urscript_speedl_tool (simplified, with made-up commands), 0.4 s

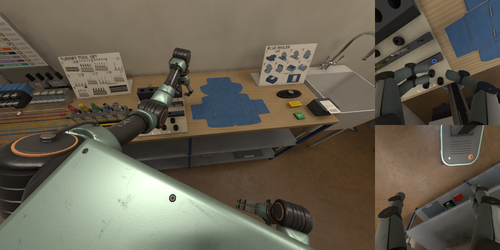R 306 691 -18, 0 100 1, -91 0 42, 126, tips 0 -75 146, 12 74 147, -12 74 147. L -33 552 594, -2 100 1, 91 3 -42, 28, tips 0 23 130, 12 -22 131, -12 -22 131. Base. Head 24 57. Camera 737, 0 84 55, 100 0 0

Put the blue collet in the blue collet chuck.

right: speedl(in_tool([0.000, 0.001, 0.000, 0.00, 0.00, 0.00]), a=5)
right: rq_move(0)
right: set_thumb([0.000, 0.000, 0.000])
right: set_index([0.000, 0.000, 0.000])
right: set_middle([0.000, 0.000, 0.000])
left: speedl(in_tool([-0.009, -0.003, 0.029, 0.00, -0.01, -0.10]), a=5)
left: rq_move(199)
left: set_thumb([0.000, 0.000, 0.000])
left: set_index([0.000, 0.000, 0.000])
left: set_middle([0.000, 0.000, 0.000])
set_base([0.000, 0.000, 0.000])
set_head([0.00, 0.00])
